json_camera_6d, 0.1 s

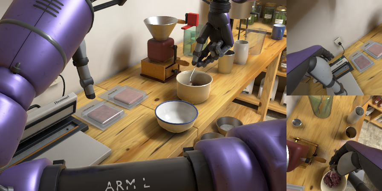R 254 -163 1227, -54 84 7, 63 34 70, 0, tips 27 71 216, 40 89 218, 10 89 218, -18 75 98, -38 73 89. L -233 -40 810, 3 87 50, 77 30 -57, 168, tips 26 19 216, 37 -182 218, 7 -183 219, -22 -184 213, -49 -181 180. Camera 613, -3 -86 -50
{"right": {"position": [0.254, -0.163, 1.227], "rotation": [-0.561, -0.424, 0.711, 0.628, 0.341, 0.699], "gripper": 0.000, "thumb": [0.027, 0.071, 0.216], "index": [0.040, 0.089, 0.218], "middle": [0.010, 0.089, 0.218], "ring": [-0.018, 0.075, 0.098], "little": [-0.038, 0.073, 0.089]}, "left": {"position": [-0.233, -0.040, 0.810], "rotation": [0.640, -0.403, 0.655, 0.768, 0.299, -0.567], "gripper": 0.168, "thumb": [0.026, 0.019, 0.216], "index": [0.037, -0.182, 0.218], "middle": [0.007, -0.183, 0.219], "ring": [-0.022, -0.184, 0.213], "little": [-0.049, -0.181, 0.180]}}

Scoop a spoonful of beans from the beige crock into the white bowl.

{"right": {"position": [0.254, -0.163, 1.227], "rotation": [-0.561, -0.424, 0.711, 0.628, 0.342, 0.699], "gripper": 0.000, "thumb": [0.025, 0.081, 0.212], "index": [0.039, 0.086, 0.217], "middle": [0.010, 0.083, 0.215], "ring": [-0.018, 0.075, 0.098], "little": [-0.038, 0.073, 0.089]}, "left": {"position": [-0.233, -0.040, 0.810], "rotation": [0.640, -0.403, 0.654, 0.768, 0.300, -0.566], "gripper": 0.168, "thumb": [0.026, 0.019, 0.216], "index": [0.037, -0.182, 0.218], "middle": [0.007, -0.183, 0.219], "ring": [-0.022, -0.184, 0.213], "little": [-0.049, -0.181, 0.180]}}
